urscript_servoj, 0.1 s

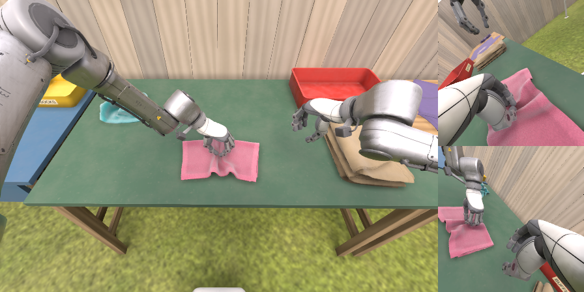R joints 33 74 -40 138 46 -60 47, 557 -249 204, 12 6 -99, 89 44 13, 30, tips 15 29 133, 25 76 135, 7 76 135, -11 77 131. L joints 98 31 -137 89 30 19 56, 612 6 44, 0 0 -100, 1 100 0, 8, tips 19 -48 127, 24 -65 132, 6 -78 134, -11 -88 131. Torso joints 738. Base. Head 0 49. Camera 134 -2 634, 66 0 -76, 0 -100 0
servoj([0.5720, 1.2847, -0.6896, 2.4000, 0.7973, -1.0463, 0.8175]) # right
rq_move(181) # right
set_thumb([0.015, 0.029, 0.133]) # right
set_index([0.025, 0.076, 0.135]) # right
set_middle([0.007, 0.076, 0.135]) # right
set_ring([-0.011, 0.077, 0.131]) # right
servoj([1.7028, 0.5450, -2.3874, 1.5564, 0.5220, 0.3357, 0.9781]) # left
rq_move(236) # left
set_thumb([0.019, -0.048, 0.127]) # left
set_index([0.024, -0.065, 0.132]) # left
set_middle([0.006, -0.078, 0.134]) # left
set_ring([-0.011, -0.088, 0.131]) # left
set_torso([0.738])
set_base([0.000, 0.000, 0.0000])
set_head([0.0011, 0.8517])

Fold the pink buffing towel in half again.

servoj([0.5806, 1.2933, -0.7153, 2.3746, 0.8742, -0.9575, 0.6683]) # right
rq_move(168) # right
set_thumb([0.015, 0.025, 0.134]) # right
set_index([0.025, 0.077, 0.135]) # right
servoj([1.7263, 0.5491, -2.3940, 1.5688, 0.5223, 0.3432, 0.9914]) # left
rq_move(255) # left
set_thumb([0.017, -0.051, 0.127]) # left
set_index([0.024, -0.059, 0.130]) # left
set_middle([0.006, -0.070, 0.133]) # left
set_ring([-0.011, -0.077, 0.131]) # left
